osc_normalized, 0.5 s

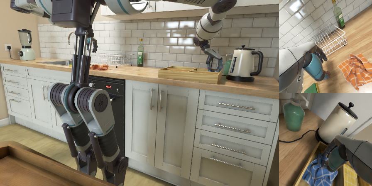R 798 -462 962, -1 3 -100, -1 -100 -3, 19, tips 22 38 153, 30 77 155, 6 78 154. L 660 593 1073, 0 1 -100, -100 0 0, 45, tips 22 -25 153, 30 -91 154, 5 -91 155. Base. Camera -654 -606 1128, 86 45 -25, 47 -88 3

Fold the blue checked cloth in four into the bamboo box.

[0.001, 0.009, 0.032, 0.000, 0.000, 0.000, 0.52, 0.000, 0.000, 0.000, 0.002, -0.006, -0.002, 0.000, 0.007, -0.002, 0.000, 0.000, 0.000, 0.000, 0.000, 0.000, 0.23, 0.000, 0.000, 0.000, 0.000, 0.000, 0.000, 0.000, 0.000, 0.000, 0.000, 0.000, 0.000]
